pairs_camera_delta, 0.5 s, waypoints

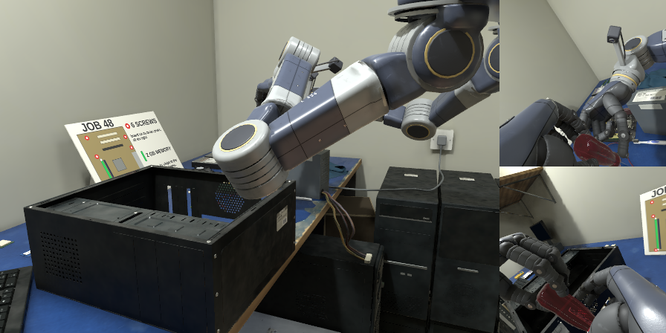R 81 -93 1039, -6 61 -79, -100 -5 3, 46, tips 15 16 125, 23 77 126, 6 77 125, -10 40 66, -21 40 59. L 76 -127 1003, -2 77 64, 29 61 -74, 23, tips 17 -27 125, 22 -67 126, 5 -63 125, -13 -59 121, -28 -61 109. Base. Camera 411, -2 -97 -24

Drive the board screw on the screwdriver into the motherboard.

R: position x=+0 y=+0 z=+0 rotation rx=+0.3 ry=+0.6 rz=-0.3 grip=-33 thumb thumb_x=+0 thumb_y=+12 thumb_z=+0 index index_x=+0 index_y=-13 index_z=+0 middle middle_x=+0 middle_y=-10 middle_z=+0 ring ring_x=+0 ring_y=+0 ring_z=-1 little little_x=-1 little_y=+0 little_z=-1 | L: position x=+2 y=-1 z=+0 grip=-15 thumb thumb_x=+4 thumb_y=-25 thumb_z=-8 index index_x=-2 index_y=+21 index_z=-8 middle middle_x=+0 middle_y=+4 middle_z=-1 ring ring_x=+0 ring_y=-1 ring_z=+0 little little_x=+0 little_y=-1 little_z=+0 | base forward=+0 left=+0 turn_left=+0.1
